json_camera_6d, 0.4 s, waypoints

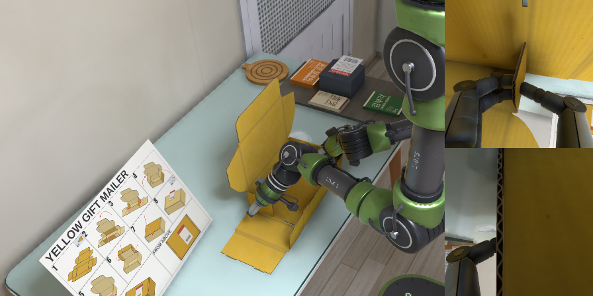R 274 21 1573, -49 33 80, -55 59 -59, 5, tips 0 -10 126, 12 11 128, -12 12 128. L 100 150 1453, -19 35 92, -61 69 -39, 0, tips 0 8 128, 12 -7 129, -12 -6 130. Base. Camera 1114, -14 -75 -65
{"right": {"position": [0.274, 0.021, 1.573], "rotation": [0.669, 0.735, 0.107, -0.554, 0.590, -0.587], "gripper": 0.005, "thumb": [0.000, -0.010, 0.126], "index": [0.012, 0.011, 0.128], "middle": [-0.012, 0.012, 0.128]}, "left": {"position": [0.100, 0.150, 1.453], "rotation": [0.769, 0.634, -0.081, -0.609, 0.689, -0.393], "gripper": 0.000, "thumb": [0.000, 0.008, 0.128], "index": [0.012, -0.007, 0.129], "middle": [-0.012, -0.006, 0.130]}, "base": [0.000, 0.000, 0.000]}

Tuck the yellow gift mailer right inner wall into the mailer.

{"right": {"position": [0.274, 0.023, 1.577], "rotation": [0.667, 0.738, 0.105, -0.559, 0.588, -0.584], "gripper": 0.000, "thumb": [0.000, -0.009, 0.126], "index": [0.012, 0.012, 0.129], "middle": [-0.012, 0.006, 0.126]}, "left": {"position": [0.100, 0.150, 1.453], "rotation": [0.770, 0.633, -0.080, -0.608, 0.690, -0.392], "gripper": 0.005, "thumb": [0.000, 0.012, 0.128], "index": [0.012, -0.011, 0.129], "middle": [-0.012, -0.010, 0.130]}, "base": [0.000, 0.000, 0.000]}
